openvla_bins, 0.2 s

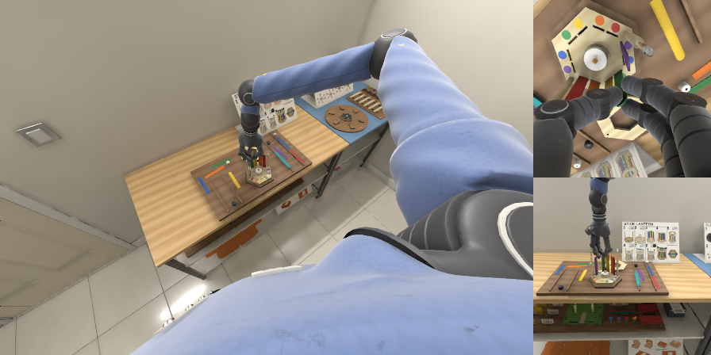R -80 -107 961, -6 49 87, -99 -12 -1, 0, tips 0 -11 176, 15 8 177, -15 10 178. Base. Head -20 55. Camera 883, 0 -57 -82

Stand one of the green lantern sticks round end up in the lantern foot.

128 128 128 128 128 128 17 128 126 128 128 130 128 128 130 128 128 128 128 128 128
